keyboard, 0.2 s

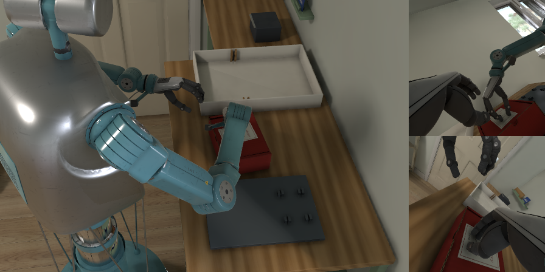R 92 1169 1106, 0 100 3, -1 -3 100, 17, tips 15 30 124, 21 62 125, 4 62 125. L -22 1077 1146, 72 63 -28, -66 75 -1, 43, tips 15 -18 125, 21 -76 125, 4 -76 125. Base. Camera 2049, 1 73 68, 100 -1 0

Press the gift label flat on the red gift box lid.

R> r8 x1 L> x1
